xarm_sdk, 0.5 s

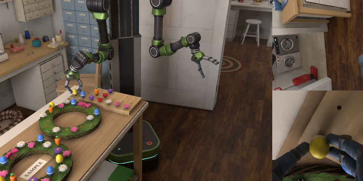R 286 -447 935, 0 1 -100, 9 100 1, 25, tips 0 -21 146, 12 21 146, -12 22 146. L 459 438 1048, 71 41 -56, -49 -28 -83, 126, tips 0 75 145, 12 -74 147, -12 -74 147. Base. Camera 1951 -511 1795, -85 25 -47, 28 96 0
right.set_servo_cartesian([286.1, -446.9, 934.6, 179.6, 0.2, 174.8])
right.set_gripper_position(171)
right.move_thumb(0.0, -20.6, 146.0)
right.move_index(11.5, 21.5, 146.5)
right.move_middle(-11.5, 22.3, 146.5)
left.set_servo_cartesian([458.6, 438.1, 1047.7, -124.3, 0.0, -59.9])
left.set_gripper_position(850)
left.move_thumb(0.0, 75.2, 145.4)
left.move_index(11.5, -74.1, 146.5)
left.move_middle(-11.5, -74.1, 146.5)
base.move(0.0, 0.0, 0.0)

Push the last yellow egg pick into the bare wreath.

right.set_servo_cartesian([286.9, -447.5, 972.6, 179.7, 0.2, 174.8])
right.set_gripper_position(59)
right.move_thumb(0.0, -9.7, 141.9)
right.move_index(11.5, 14.6, 144.6)
right.move_middle(-11.5, 15.2, 144.5)
left.set_servo_cartesian([458.7, 438.0, 1047.7, -124.3, -0.1, -59.9])
